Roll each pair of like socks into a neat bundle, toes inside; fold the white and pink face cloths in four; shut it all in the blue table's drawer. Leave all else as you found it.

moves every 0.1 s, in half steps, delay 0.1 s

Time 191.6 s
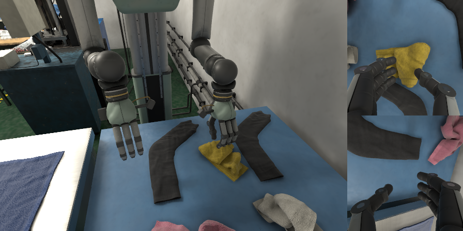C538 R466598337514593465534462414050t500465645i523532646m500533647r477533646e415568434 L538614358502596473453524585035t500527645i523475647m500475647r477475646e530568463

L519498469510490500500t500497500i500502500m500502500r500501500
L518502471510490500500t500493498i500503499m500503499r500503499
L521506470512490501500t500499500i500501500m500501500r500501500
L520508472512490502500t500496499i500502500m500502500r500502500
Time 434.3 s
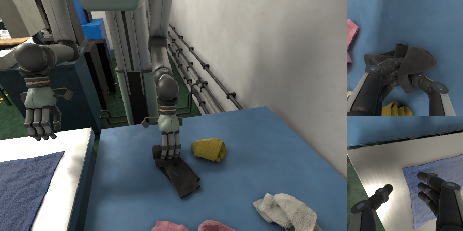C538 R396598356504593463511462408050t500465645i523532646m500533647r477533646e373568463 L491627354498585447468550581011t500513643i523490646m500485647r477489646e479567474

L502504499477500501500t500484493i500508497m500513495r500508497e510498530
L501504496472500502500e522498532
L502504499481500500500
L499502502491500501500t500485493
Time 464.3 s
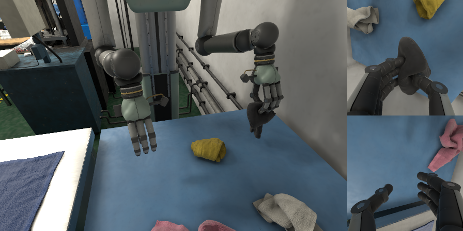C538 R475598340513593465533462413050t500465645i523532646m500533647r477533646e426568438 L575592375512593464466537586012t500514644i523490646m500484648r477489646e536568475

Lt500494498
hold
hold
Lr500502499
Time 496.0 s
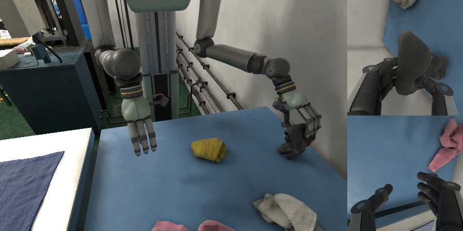C538 R475598340513593465533462413050t500465645i523532646m500533647r477533646e426568438 L606605355532566432461574554021t500524645i523486647m500486647r477486647e534568467

L505500489
hold
hold
L499498504
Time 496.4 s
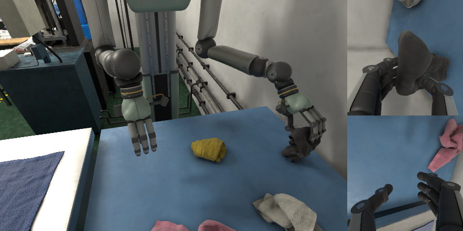C538 R475598340513593465533462413050t500465645i523532646m500533647r477533646e426568438 L608605353533564431462576552021t500524645i523486647m500486647r477486647e535568466

hold
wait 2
L503490495495500495500
L508480486489498489500
L509482484485496486500
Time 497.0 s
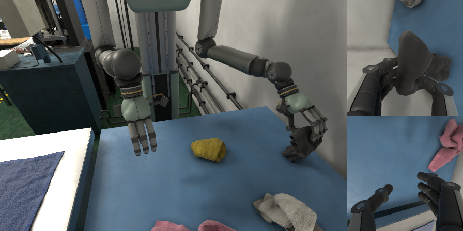C538 R475598340513593465533462413050t500465645i523532646m500533647r477533646e426568438 L609603352536560429464579549021t500524645i523486647m500486647r477486647e535568466

L506488485485498486500
L501498496488498491500r500501500
L495506509491500495500
L488512520495500497500
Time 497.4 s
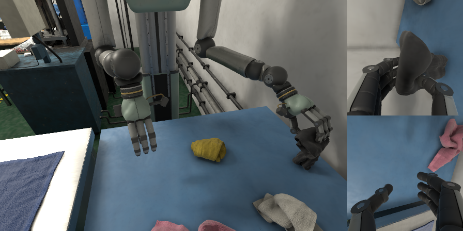C538 R475598340513593465533462413050t500465645i523532646m500533647r477533646e426568438 L610603350540551424470586542020t500524645i523486647m500486647r477486647e534568468

L485514525
L485514525502500501500
L486514523505500503500
L486514523507500504500
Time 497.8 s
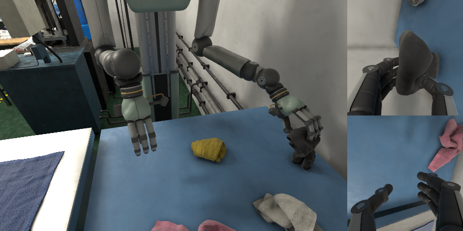C538 R475598340513593465533462413050t500465645i523532646m500533647r477533646e426568438 L607607355541552425470585542020t500524645i523486647m500486647r477486647e531568472

L486514523507500504500
L487516524509500506500
L487518524511500507500
L488518522514500508500
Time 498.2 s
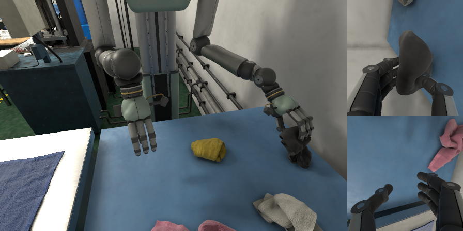C538 R475598340513593465533462413050t500465645i523532646m500533647r477533646e426568438 L604611360538559429466581548020t500524645i523486647m500486647r477486647e529567475

L486518521516500509500
L488518520516500509500
L488518520516500509500
L488518520520500510500
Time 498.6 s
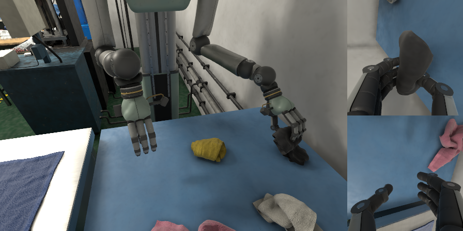C538 R475598340513593465533462413050t500465645i523532646m500533647r477533646e426568438 L601615364534569436461572558020t500524645i523486647m500486647r477486647e529567475

L488518520522500512500
L488518520524500513500
L490518520524500513500
L491516516525500513500
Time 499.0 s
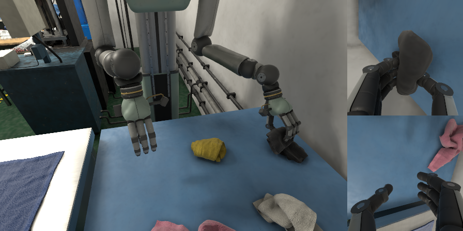C538 R475598340513593465533462413050t500465645i523532646m500533647r477533646e426568438 L599620368527582449455557569020t500524645i523486647m500486647r477486647e532568473

L493514512525500513500
L493512511524500513500
L495510511524500513500
L493510511523500514500
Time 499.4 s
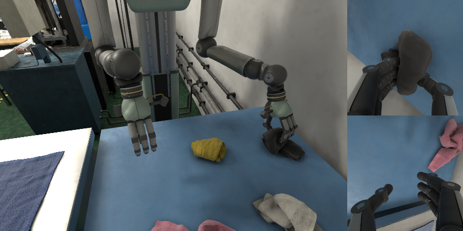C538 R475598340513593465533462413050t500465645i523532646m500533647r477533646e426568438 L597623371519592465451539578020t500524645i523486647m500486647r477486647e538568468

L495510509524500513500
L497506505514500508500
hold
L497500503502500501500
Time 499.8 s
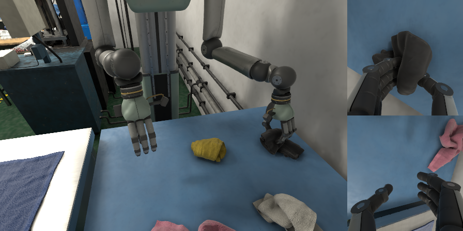C538 R475598340513593465533462413050t500465645i523532646m500533647r477533646e426568438 L597625372513596475449528581020t500524645i523486647m500486647r477486647e541568464

hold
L499498502
hold
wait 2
L499498502507500504500
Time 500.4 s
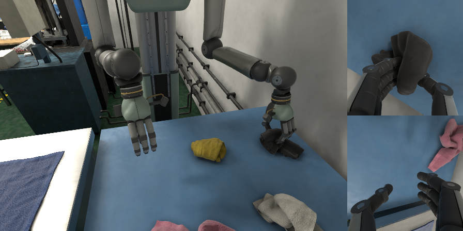C538 R475598340513593465533462413050t500465645i523532646m500533647r477533646e426568438 L597625372513596476449527581020t500524645i523486647m500486647r477486647e542568464

L499500502516500509500
L499500502522500512500
L499500502522500512500
L499500502520500512500m500502500
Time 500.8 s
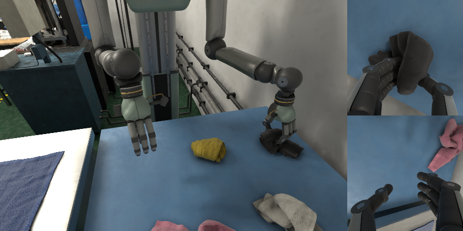C538 R475598340513593465533462413050t500465645i523532646m500533647r477533646e426568438 L597625373506599488447514584020t500524645i523486647m500486647r477486647e548567457

L499500504520500512500
L497498503522500512500
L498498501522500510500i500501500
L499498502522500510500
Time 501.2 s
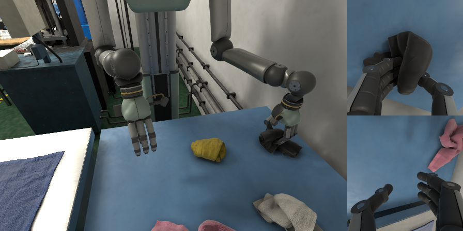C538 R475598340513593465533462413050t500465645i523532646m500533647r477533646e426568439 L596626373498600503447496585020t500524645i523486647m500487647r477486647e553565449

L499498504522500512500t500498500
L499498504520500512500
L499498502520500512500r500501500
L498498501520500512500t500498499
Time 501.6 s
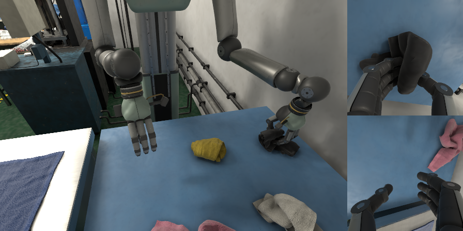C538 R475598340513593465533462413050t500465645i523532646m500533647r477533646e426568439 L596625374490598519448479583019t500523646i523487647m500487647r477486647e558561440

L498498501520500512500
L499498502522500512500t500498499
L500498500522500512500
L500496500520500512500
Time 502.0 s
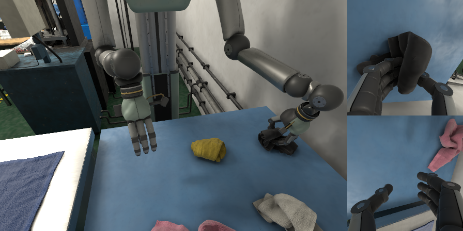C538 R475598340513593465533462413050t500465645i523532646m500533647r477533646e426568439 L596625374481592534451461578018t500523645i523488647m500487647r477487647e564556431

L499496502520500510500
L498498501520500510500
L498496501520500512500
L499496502516500509500
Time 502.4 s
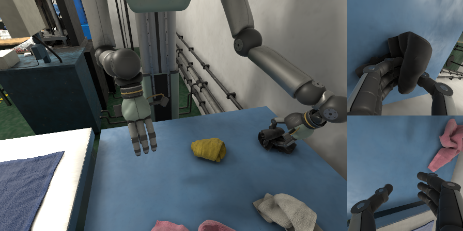C538 R475598340513593465533462413050t500465645i523532646m500533647r477533646e426568439 L596625374474584547455446571018t500523645i523488647m500487647r477487647e569547420

L500498500512500507500
L500498500511500507500
L497494503509498505500
hold
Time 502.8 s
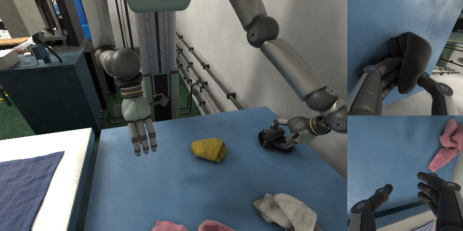C538 R475598340513593465533462413050t500465645i523532646m500533647r477533646e426568439 L596625373469577555458437565018t500523645i523488647m500487647r477487647e576532408

hold
hold
hold
hold
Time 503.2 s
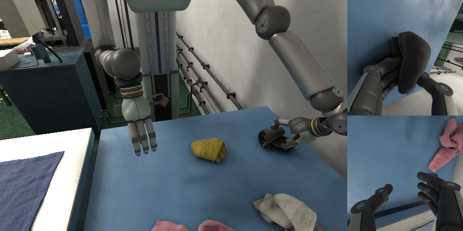C538 R475598340513593465533462413050t500465645i523532646m500533647r477533646e425568439 L596625374469577556458436564018t500523645i523488647m500487647r477487647e576531408

hold
L501496502495502497500
L498492506489502493500t500504500i500493500m500494500r500493500
L492492508486500492500t500512500i500482500m500483500r500482500
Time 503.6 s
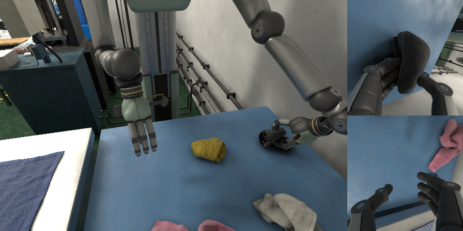C538 R475598340513593465533463413050t500465645i523532646m500533647r477533646e426568439 L597624373471579553457439567020t500523645i523486647m500486647r477486647e572541415

L496492501484500491500t500517500i500480500m500481500r500481500
L502494494486500492500t500515500i500481500m500482500r500482500
L502496492486500492500i500486500m500486500r500487500
L504498493488500493500m500491499
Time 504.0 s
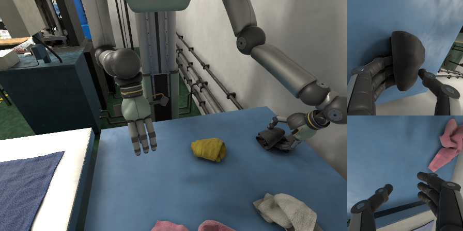C538 R475598340513593465533462413050t500465645i523532646m500533647r477533646e426568439 L597623372476587544453450573055t500539645i523465647m500466647r477466647e568550423

L503496495489500495500
L503496495489500495500
L504496493489500495500
L504498493491500495500
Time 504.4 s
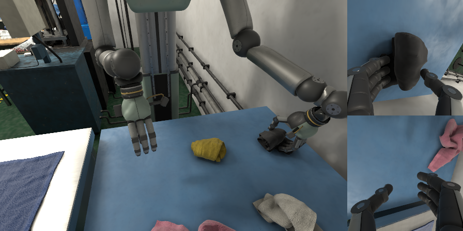C538 R475598340513593465533462413050t500465645i523532646m500533647r477533646e426568439 L598623370479591536452458577062t500541645i523461647m500461647r477462647e566553427

L504498493493500496500
L504498493493500494500
L504498493493500496500
L504498493495500497500
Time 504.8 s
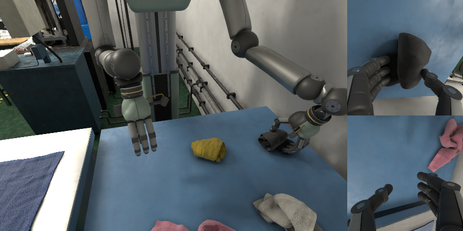C538 R475598340513593465533462413050t500465645i523532646m500533647r477533646e426568439 L599623368482593531450464579062t500541645i523461647m500461646r477462647e565553428

L504496493495500497500
L504496493495500497500
L504498493495500497500
L503498495
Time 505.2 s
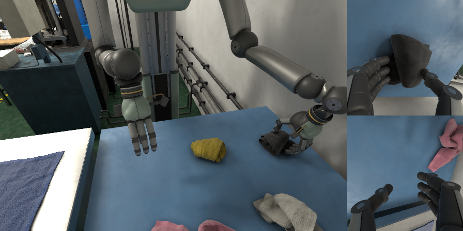C538 R475598340513593465533462413050t500465645i523532646m500533647r477533646e426568439 L601623366485595528449468580063t500541645i523461647m500461646r477462647e565553428

L501496496496500499500
L501484498
L500470500
L501460498
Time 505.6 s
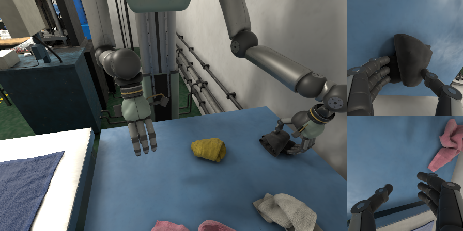C538 R475598340513593465533462413050t500465645i523532646m500533647r477533646e426568439 L602620365485595526449470581063t500541645i523461647m500461646r477462647e565554428

L501458498
L501456498
L501458498e514492493
L500472500e514492495
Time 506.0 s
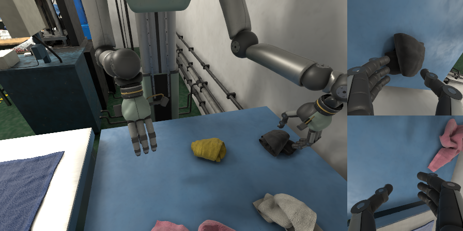C538 R475598340513593465533462413050t500465645i523532646m500533647r477533646e426568439 L602611364485595526449470581063t500541645i523461647m500461646r477462647e567553428

L499488502e505494495
Le500498494
hold
hold
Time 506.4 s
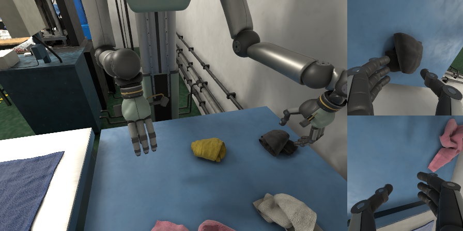C538 R475598340513593465533462413050t500465645i523532646m500533647r477533646e426568439 L602610364485595526449470581063t500541645i523461647m500461646r477462647e567553428

hold
hold
hold
L498496501
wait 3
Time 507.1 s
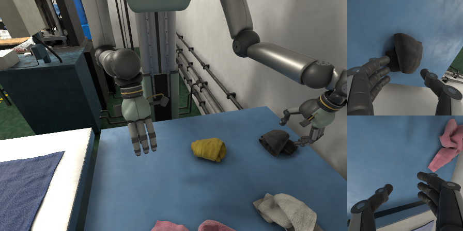C538 R475598340513593465533462413050t500465645i523532646m500533647r477533646e426568439 L602610364485595526449470581063t500541645i523461647m500461646r477462647e567553428

L495504509495498497500t500503500i500497500m500497500r500496500
L491508516489498493500t500507500i500493500m500494500r500493500
L490510520488498493500t500510500i500490500m500490500r500490500
L492508521486496492500t500512500i500489500m500489500r500489500
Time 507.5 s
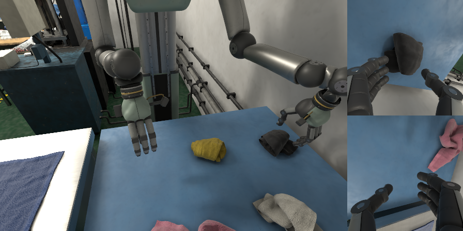C538 R475598340513593465533462413050t500465645i523532646m500533647r477533646e426568439 L601612366488597520447477582072t500545645i523455647m500456647r477456647e564557434

L493510519486496492500i500492500m500491500r500491500
L491510518488498493500
L491510518488498491500
L491510518488498491500
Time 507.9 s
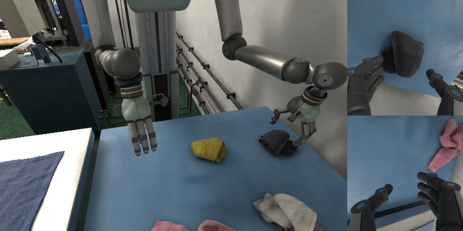C538 R475598340513593465533462413050t500465645i523532646m500533647r477533646e426568439 L600614370494599510444488582089t500554645i523448647m500447647r477448647e560562443

L491512516488498493500
L491514516486498492500i500499500
L494520513486498492500
L495526509486498492500
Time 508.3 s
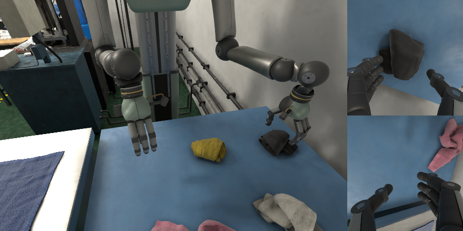C538 R475598340513593465533462413050t500465645i523532646m500533647r477533646e426568439 L599618373500600500443500582089t500554645i523447647m500447647r477447647e554565451

L494530507488500493500
L497530505489500493500
L497534503
L497534503
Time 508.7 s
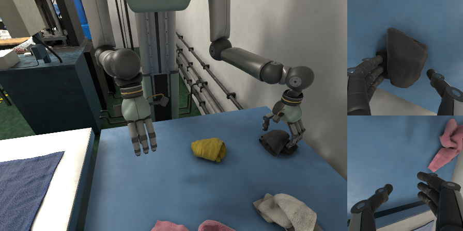C538 R475598340513593465533462413050t500465645i523532646m500533647r477533646e426568438 L598625373504600493442508581090t500554645i523447647m500447647r477447647e549566455

L498520501
L498506501
L499498502498500499500
hold
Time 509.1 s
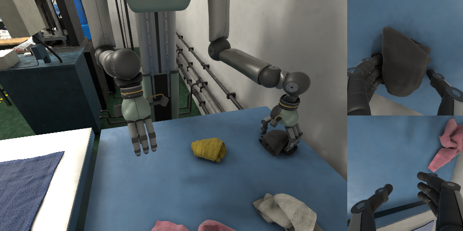C538 R475598340513593465533462413050t500465645i523532646m500533647r477533646e426568438 L598628373504600492442509581090t500554645i523447647m500447647r477447647e548566455

hold
Lt500498500i500501500m500502500
Lt500495500i500504500m500505500r500503500
Lt500491500i500508500m500509500r500507500
L499498502498500499500t500489500i500510500m500511500r500510500
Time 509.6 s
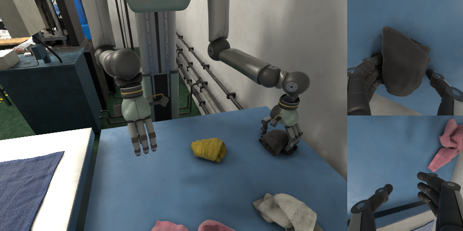C538 R475598340513593465533462413050t500465645i523532646m500533647r477533646e426568439 L598628373504600492442509581082t500551645i523450647m500451647r477450647e548567455

Li500511500m500512500r500510500
L498498501499500498500t500494500i500511500m500512500r500510500
L498498501497500497500t500495500i500512500m500512500r500511500
Lt500495500i500512500m500512500r500511500
